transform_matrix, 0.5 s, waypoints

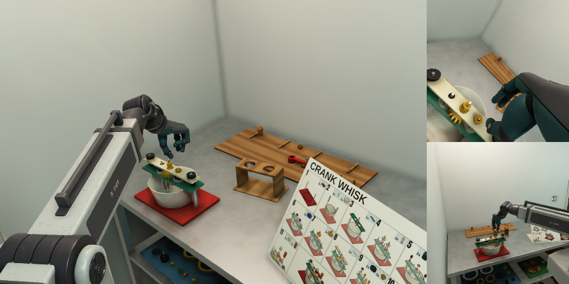R 500 436 1067, 3 1 -100, 93 35 4, 28, tips 15 26 122, 24 69 123, 7 69 122, -9 32 78, -18 32 70. Base. Camera 50 -651 1701, 42 78 -47, 84 -52 -11
matrix: -0.353 0.935 0.035 0.500 0.935 0.353 0.009 0.436 -0.004 0.036 -0.999 1.067; gripper: 0.028; thumb: 0.015 0.026 0.122; index: 0.024 0.069 0.123; middle: 0.007 0.069 0.122; ring: -0.009 0.032 0.078; little: -0.018 0.032 0.070
base: 0.000 0.000 0.000

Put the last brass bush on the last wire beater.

matrix: -0.353 0.935 0.035 0.499 0.936 0.353 0.012 0.434 -0.001 0.037 -0.999 1.068; thumb: 0.015 0.025 0.122; ring: -0.009 0.031 0.077; little: -0.018 0.032 0.071
base: 0.010 0.026 0.000
